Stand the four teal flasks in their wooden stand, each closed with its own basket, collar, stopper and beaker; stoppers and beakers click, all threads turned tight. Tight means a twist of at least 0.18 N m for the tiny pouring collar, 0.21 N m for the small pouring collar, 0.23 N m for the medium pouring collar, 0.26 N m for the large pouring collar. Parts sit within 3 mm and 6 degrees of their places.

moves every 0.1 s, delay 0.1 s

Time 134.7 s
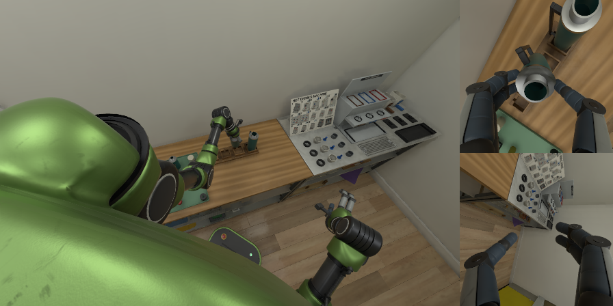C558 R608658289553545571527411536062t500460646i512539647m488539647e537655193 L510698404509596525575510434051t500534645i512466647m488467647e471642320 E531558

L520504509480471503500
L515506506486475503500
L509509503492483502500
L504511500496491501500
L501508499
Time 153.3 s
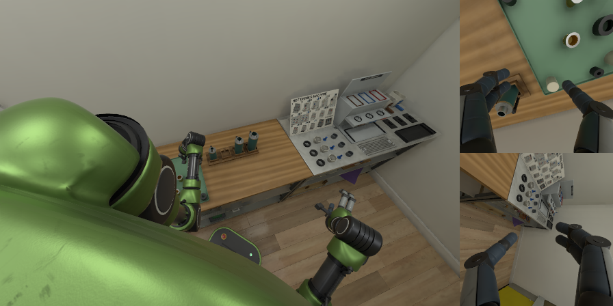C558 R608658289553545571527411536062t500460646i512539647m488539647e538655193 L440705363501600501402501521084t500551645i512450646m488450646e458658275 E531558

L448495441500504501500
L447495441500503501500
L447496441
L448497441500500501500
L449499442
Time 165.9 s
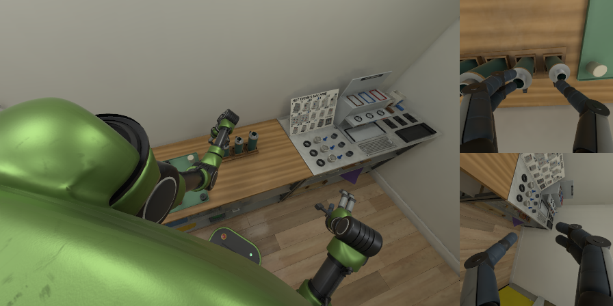C558 R608658289553545571527411536062t500460646i512539647m488539647e537655192 L482703391502600502401502490063t500540645i512461647m488460647e472647312 E531558

L445510445499509501500
L445512445500508501500
L446513446500507501500
L447514446500505501500
L447514446500504501500
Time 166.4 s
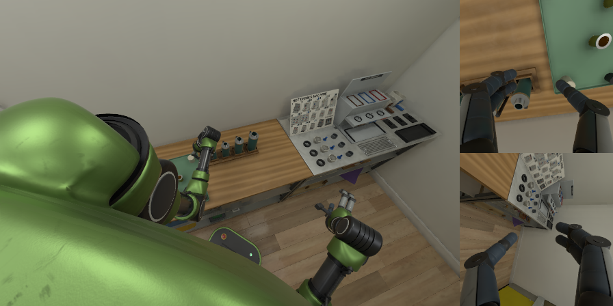C558 R608658289553545571527411536062t500460646i512539647m488539647e538655193 L456708366502600501400502504063t500541645i512461647m488460647e459658279 E531558

L447514446
L446514445500500501500
L446514446500498501500
L447514446500496501500
L447513446500495501500
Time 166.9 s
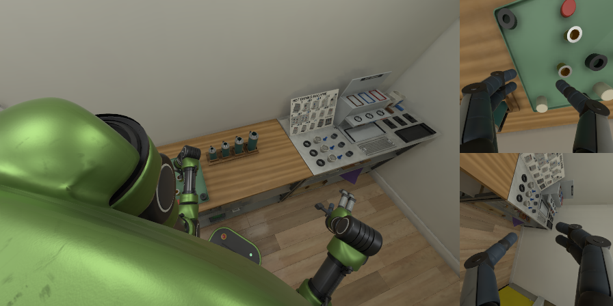C558 R608658289553545571527411536062t500460646i512539647m488539647e538655193 L432714343502600501400502503063t500541645i512461647m488460647e459657257 E531558

L447513446499494501500
L446514446499492501500
L446514447499491501500
L446515447500490502500
L446515447500491502500
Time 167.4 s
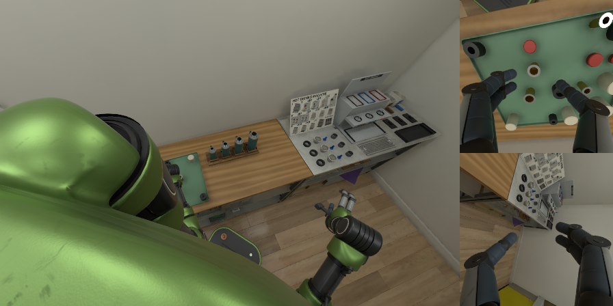C558 R608658289553545571527411536062t500460646i512539647m488539647e538655194 L408720320502600501400502492063t500541645i512461647m488460647e471655249 E531558

L447516447500491502500
L448517448499492501500
L450519450499494501500
L457520459
L467521468
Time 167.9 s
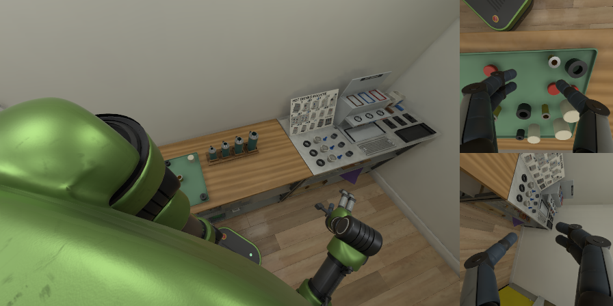C558 R608658289553545571527411536062t500460646i512539647m488539647e538655193 L386728299501600501402501482063t500541645i512461647m488460647e476656260 E531558

L481520482
L491517491
L497511498
L499505499
hold
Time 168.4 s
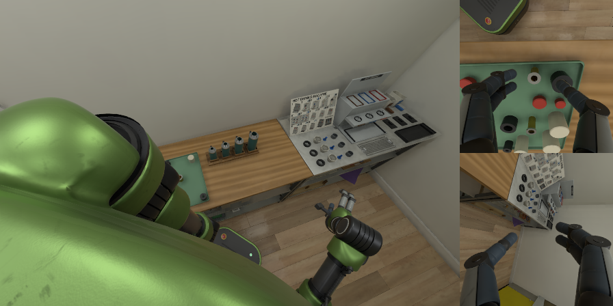C558 R608658289553545571527411536062t500460646i512539647m488539647e538655193 L381735294501600500402501482063t500541645i512461647m488460647e474656263 E531558

hold
L500500500
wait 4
L500501500
L500501501
hold
hold
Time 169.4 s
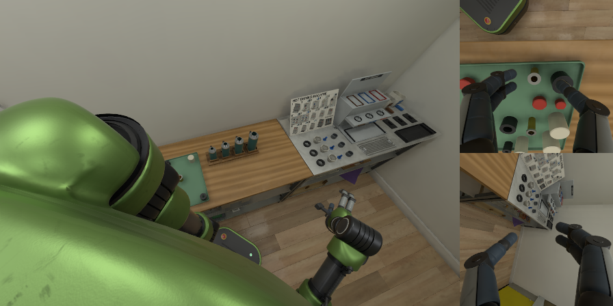C558 R608658289553545571527411536062t500460646i512539647m488539647e538655193 L381735295500600500402500482063t500541645i512461647m488460647e474656263 E531558

hold
L500499502501500498500t500496501i500504500m500504500
L500499504501500496500t500495501i500505500m500505500
Lt500495500i500505500
Lt500495500i500505500m500505500
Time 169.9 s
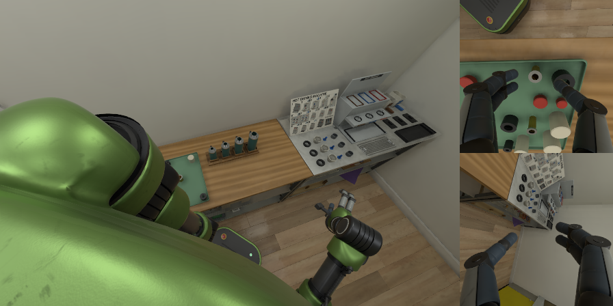C558 R608658289553545571527411536062t500460646i512539647m488539647e538655193 L381735296503600501402504482055t500536646i512465647m488464647e472657263 E531558

L500502500500500499500t500495500i500505500m500505500
L500505500t500495500i500505500m500505500
L500509499t500495500i500505500m500506500
L500512499t500495500i500506500m500506500
L500513499t500495500i500506500m500506500
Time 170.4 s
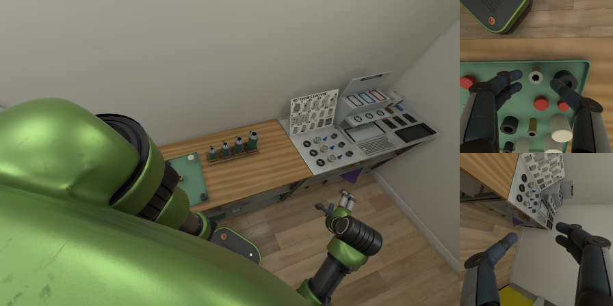C558 R608658289553545571527411536062t500460646i512539647m488539647e538655193 L381738296504600501402504482041t500530646i512471647m488471647e471657264 E531558

L500513500t500494500i500506500m500506500
L500510500t500494500i500506500m500506500
L500507500t500494500i500506500m500506500
L500504499t500494500i500506500m500506500
Lt500494500i500506500m500506500
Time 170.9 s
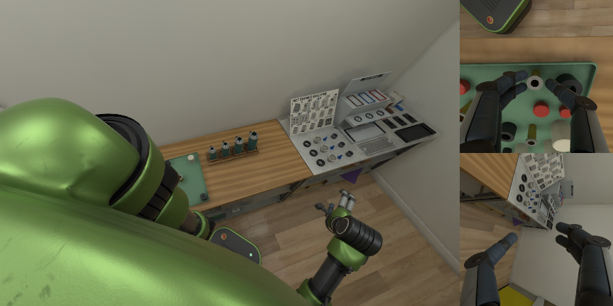C558 R608658289553545571527411536062t500460646i512539647m488539647e538655193 L381742296504600501402504482026t500522646i512479647m488479647e470657264 E531558

Lt500494500i500506500m500506500
Lt500494500i500506500m500506500
Lt500494500i500506500m500506500
Lt500494500i500506500m500506500
Lt500499500i500503500m500503500
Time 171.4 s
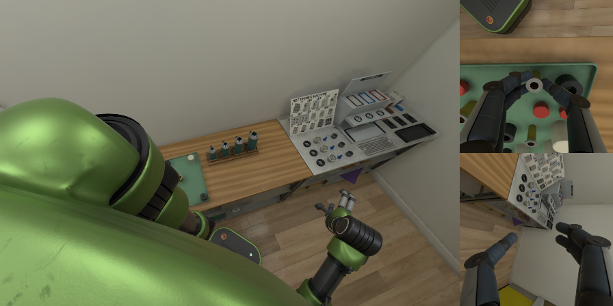C558 R608658289553545571527411536062t500460646i512539647m488539647e538655193 L381742296504600501402504482011t500514646i512486647m488486647e470657264 E531558

L500498500t500496498i500503498m500503498
L500492500i500503498m500503498
L502485502
L509478510500501500500
L519473520500504500500
L531471535500508500500
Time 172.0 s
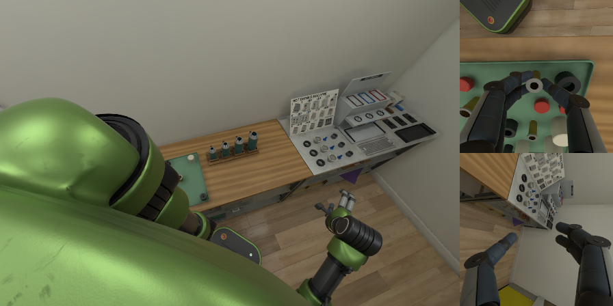C558 R608658289554545571527411536062t500460646i512539647m488539647e538655193 L383737298504600501402504482009t500513646i512487647m488487647e473657262 E531558

L540471545500512500500
L546473553501515500500
L549476555501517499500
L550478557501517499500
L550478557501517499500
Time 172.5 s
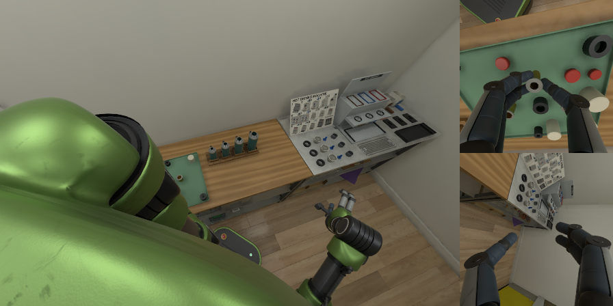C558 R608658289553545571527411536062t500460646i512539647m488539647e538655193 L401725318503600500400503502009t500513645i512487647m488487647e471656253 E531558

L549478558501517499500
L550478558501516499500
L550479558501515498500
L551479558501513498500
L550478558501512498500
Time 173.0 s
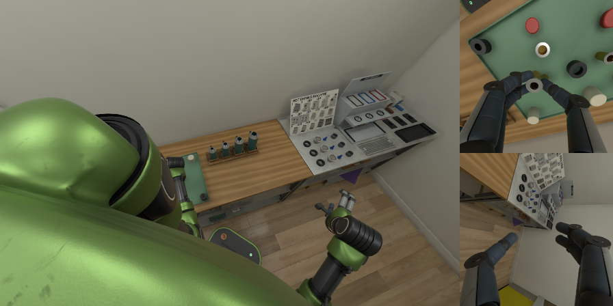C558 R608658289554545571527411536062t500460646i512539647m488539647e538655193 L423716343503600499403503526009t500513645i512487647m488487647e461657257 E531558

L550478558500510499500
L550478558500509499500
L551478558500507499500
L550478558500505499500
L550478557500504499500
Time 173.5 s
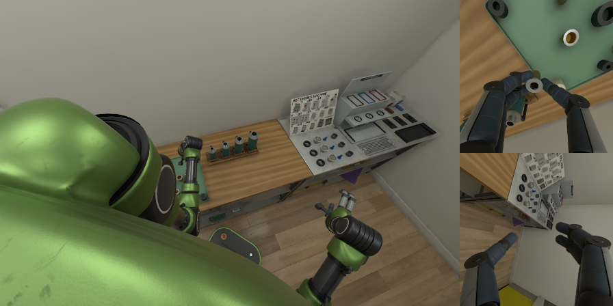C558 R608658289553545571527411536062t500460646i512539647m488539647e538655193 L443707365503600499408504538009t500513645i512487647m488487647e458658273 E531558

L549480556
L548483554
L541490546
L533498536
L520506521
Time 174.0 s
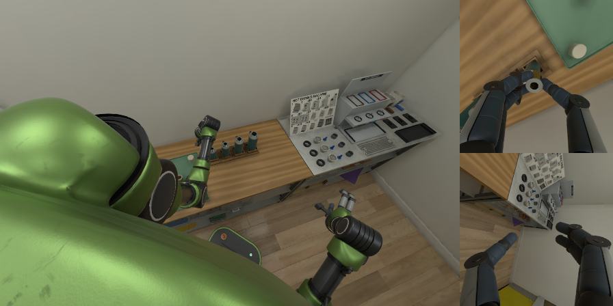C558 R608658289553545571527411536062t500460646i512539647m488539647e537655193 L466700391504600498409504541009t500513645i512487647m488487647e464652301 E531558

L509509509
L502508502
L499504499
hold
L500500499
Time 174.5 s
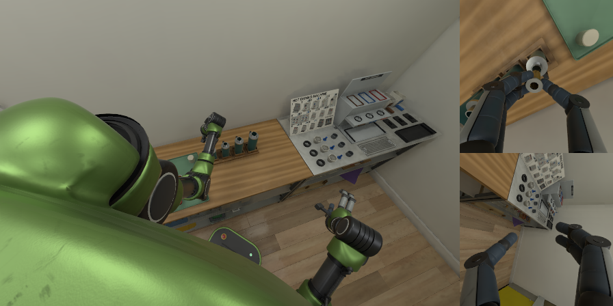C558 R608658289553545571527411536062t500460646i512539647m488539647e537655193 L470703395504600498409504541009t500513645i512487647m488487647e465651304 E531558

L500500499
hold
hold
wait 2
L500499498
L500499498
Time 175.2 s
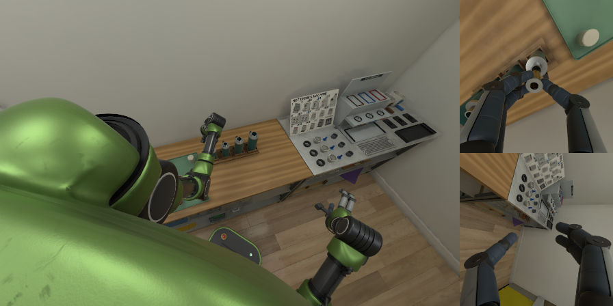C558 R608658289553545571527411536062t500460646i512539647m488539647e538655193 L470703395504600499409504541009t500513645i512487647m488487647e465651304 E531558

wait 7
L499502498499500500500
L499505497499500499500
L499507497
L499509498
L499510499
